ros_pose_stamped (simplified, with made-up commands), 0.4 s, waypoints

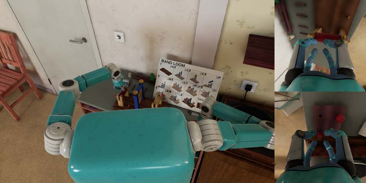R 297 -385 80, 1 0 -100, 32 -95 1, 32, tips 0 -22 123, 23 0 123, 0 23 123, -23 0 123. L 613 91 157, 29 -12 -95, -89 -40 -22, 26, tips 0 20 123, 20 0 123, 0 -20 123, -20 0 123. Base. Camera -373 -67 1125, 69 4 -72, -2 -100 -8
right_pose: {position: {x: 0.2971, y: -0.3853, z: 0.0799}, orientation: {x: 0.987, y: 0.161, z: 0.006, w: 0.002}}
right_gripper: {position: 0.0318}
right_thumb: {thumb_x: 0.0000, thumb_y: -0.0224, thumb_z: 0.1231}
right_index: {index_x: 0.0226, index_y: 0.0000, index_z: 0.1231}
right_middle: {middle_x: 0.0000, middle_y: 0.0227, middle_z: 0.1230}
right_ring: {ring_x: -0.0227, ring_y: 0.0000, ring_z: 0.1233}
left_pose: {position: {x: 0.6126, y: 0.0911, z: 0.1569}, orientation: {x: -0.823, y: 0.546, z: -0.153, w: 0.030}}
left_gripper: {position: 0.0264}
left_thumb: {thumb_x: 0.0000, thumb_y: 0.0200, thumb_z: 0.1231}
left_index: {index_x: 0.0203, index_y: 0.0000, index_z: 0.1229}
left_middle: {middle_x: 0.0000, middle_y: -0.0197, middle_z: 0.1231}
left_ring: {ring_x: -0.0196, ring_y: 0.0000, ring_z: 0.1231}
base: {forward: 0.0000, left: 0.0000, turn_left: 0.000}

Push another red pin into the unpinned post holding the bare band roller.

right_pose: {position: {x: 0.2962, y: -0.3856, z: 0.0639}, orientation: {x: 0.987, y: 0.161, z: 0.006, w: 0.002}}
right_index: {index_x: 0.0218, index_y: 0.0000, index_z: 0.1226}
right_middle: {middle_x: 0.0000, middle_y: 0.0228, middle_z: 0.1230}
right_ring: {ring_x: -0.0223, ring_y: 0.0000, ring_z: 0.1233}
left_pose: {position: {x: 0.6126, y: 0.0910, z: 0.1569}, orientation: {x: -0.823, y: 0.546, z: -0.153, w: 0.030}}
left_thumb: {thumb_x: 0.0000, thumb_y: 0.0201, thumb_z: 0.1231}
left_index: {index_x: 0.0206, index_y: 0.0000, index_z: 0.1230}
left_middle: {middle_x: 0.0000, middle_y: -0.0209, middle_z: 0.1228}
left_ring: {ring_x: -0.0203, ring_y: 0.0000, ring_z: 0.1237}
base: {forward: -0.0001, left: 0.0000, turn_left: 0.001}
